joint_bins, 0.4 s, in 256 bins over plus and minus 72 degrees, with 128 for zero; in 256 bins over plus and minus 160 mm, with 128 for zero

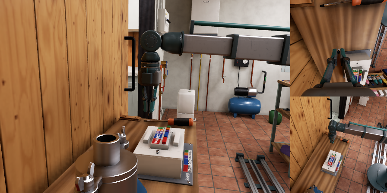R joints -11 93 138 138 0 -93 -75, 772 137 101, 0 0 -100, -100 8 0, 8. Torso joints 602. Camera 629 918 309, 19 -96 -21, -98 -20 2

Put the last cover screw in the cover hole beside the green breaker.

120 129 117 117 128 127 55 0 128
